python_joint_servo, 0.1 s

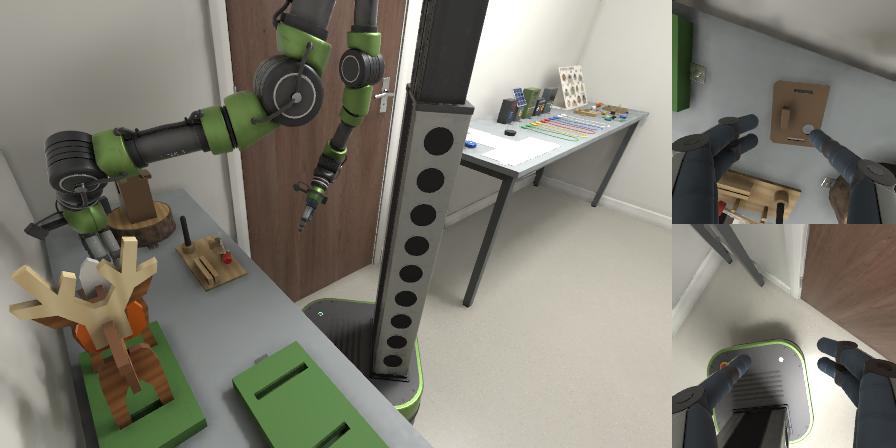R joints 40 -9 35 55 -59 4, 230 -201 652, 32 5 -95, -7 -99 -7, 70, tips 0 -44 145, 12 43 146, -12 43 146. L joints 26 11 69 35 -63 110, 525 382 871, -4 3 -100, 84 -54 -5, 53, tips 0 36 145, 12 -35 146, -12 -35 146. Torso joints 816. Base. Camera 49 871 1312, 5 -85 -52, -99 -9 5
right.servo_j([0.696, -0.157, 0.611, 0.967, -1.026, 0.069])
right.gripper.move(0.070)
right.move_thumb(0.000, -0.044, 0.145)
right.move_index(0.012, 0.043, 0.146)
right.move_middle(-0.012, 0.043, 0.146)
left.servo_j([0.454, 0.192, 1.198, 0.615, -1.100, 1.916])
left.gripper.move(0.053)
left.move_thumb(0.000, 0.036, 0.145)
left.move_index(0.012, -0.035, 0.146)
left.move_middle(-0.012, -0.035, 0.146)
torso.move(0.816)
base.move(0.000, 0.000, 0.000)

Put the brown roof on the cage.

left.servo_j([0.448, 0.211, 1.103, 0.639, -1.038, 1.868])
left.gripper.move(0.044)
left.move_thumb(0.000, 0.031, 0.145)
left.move_index(0.012, -0.031, 0.146)
left.move_middle(-0.012, -0.030, 0.146)
